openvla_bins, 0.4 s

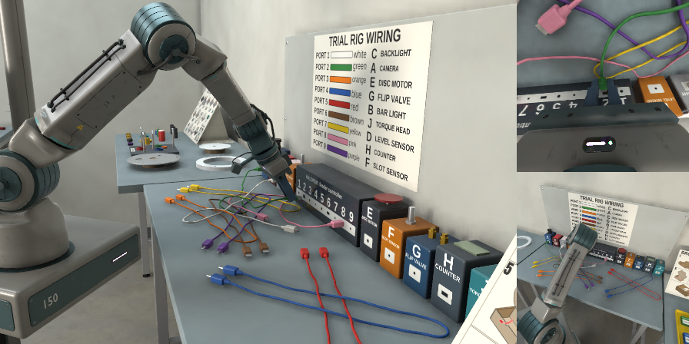R 84 62 1185, 46 81 37, -31 -24 92, 15. Base. Camera 1237, 0 -97 -24

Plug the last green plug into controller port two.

130 127 130 128 128 128 0 128 128 128
